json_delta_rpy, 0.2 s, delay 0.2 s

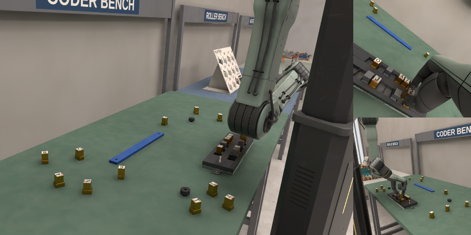R 239 -181 936, 5 3 -100, 94 35 5, 4, tips 20 39 149, 21 72 150, 8 54 76, -14 51 67. Base. Camera -369 796 1323, 67 -68 -31, -69 -72 9

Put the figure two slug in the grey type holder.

{"arm": {"position": {"x": -0.9, "y": 0.1, "z": -10.2}, "rotation": {"roll": 0.2, "pitch": 0.3, "yaw": -0.4}, "grip": 0.00, "thumb": {"thumb_x": 0.0, "thumb_y": 1.0, "thumb_z": -0.1}, "middle": {"middle_x": 0.0, "middle_y": 0.0, "middle_z": 1.1}, "ring": {"ring_x": 0.0, "ring_y": 0.0, "ring_z": 1.1}}}
